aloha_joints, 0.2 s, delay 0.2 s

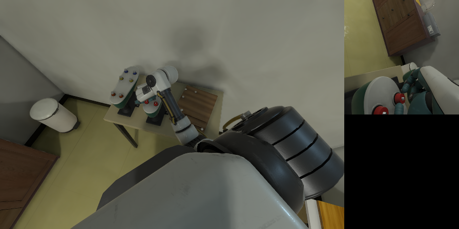R joints 11 1 111 33 -94 -72, 461 -147 185, 30 -7 -95, 23 97 0, 12, tips 18 28 107, 18 66 108, 7 44 70, -10 41 61, -22 40 55. Torso joints 441. Base. Head -33 61. Camera 46 -39 785, 40 -26 -88, -54 -84 0
[0.184, 0.012, 1.930, 0.570, -1.637, -1.265, 0.13, 0.018, 0.028, 0.107, 0.018, 0.066, 0.108, 0.007, 0.044, 0.070, -0.010, 0.041, 0.061, -0.022, 0.040, 0.055, 0.441, 0.000, 0.000, 0.000, -0.576, 1.067]

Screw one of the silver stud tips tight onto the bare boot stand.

[0.185, 0.252, 2.074, 0.783, -1.675, -0.998, 0.12, 0.018, 0.028, 0.107, 0.017, 0.065, 0.108, 0.007, 0.044, 0.073, -0.010, 0.041, 0.064, -0.021, 0.039, 0.059, 0.441, 0.000, 0.000, 0.000, -0.575, 1.067]
